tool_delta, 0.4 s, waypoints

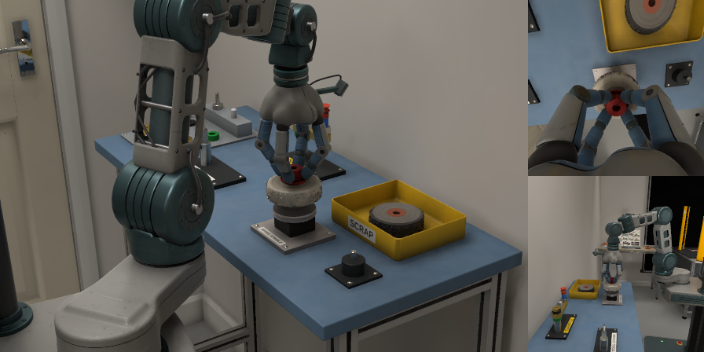R 31 616 1435, 0 100 0, -37 0 -93, 27, tips 0 -23 158, 23 0 158, 0 23 158, -23 0 157. Base. Camera 746, -1 40 92, 100 3 0

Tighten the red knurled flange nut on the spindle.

R500500499500500490511t500494500i506500500m500506500r495500500 B500500500
